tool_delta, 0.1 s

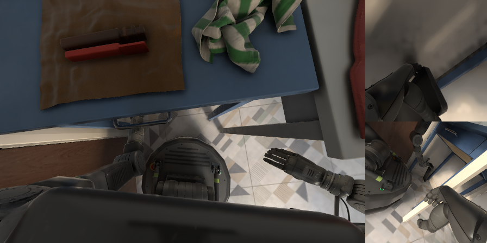R 351 532 -129, -19 98 10, -87 -21 45, 50, tips 15 14 124, 21 79 125, 4 79 125, -13 79 122, -27 82 110. L -390 668 284, -1 7 100, 100 0 1, 96, tips 16 26 116, 21 -117 117, 5 -116 121, -12 -115 117, -29 -110 98. Base. Head 5 55. Camera 970, -5 100 8, 100 5 0

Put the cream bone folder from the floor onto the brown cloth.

Rt500500500i500500500m500500500r500500500l500500500 L498503487502500500500t496483506i500522507m500514502r501512504l500500500 B500500500
